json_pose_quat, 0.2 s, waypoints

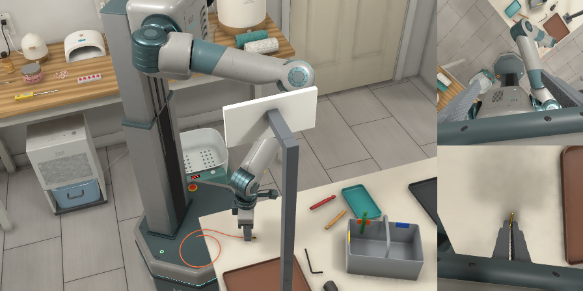R 387 -388 13, 0 -1 -100, 22 -97 0, 5. L 357 -67 884, 0 0 -100, 0 -100 0, 128. Camera 703 -1360 1350, -28 69 -67, 95 31 -7
{"right": {"position": [0.387, -0.388, 0.013], "rotation": [0.003, 0.994, 0.113, -0.002], "gripper": 0.005}, "left": {"position": [0.357, -0.067, 0.884], "rotation": [0.000, 1.000, 0.001, -0.001], "gripper": 0.128}}

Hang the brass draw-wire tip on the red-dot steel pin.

{"right": {"position": [0.387, -0.388, 0.023], "rotation": [0.003, 0.994, 0.113, -0.001], "gripper": 0.000}, "left": {"rotation": [0.000, 1.000, 0.001, 0.000]}}
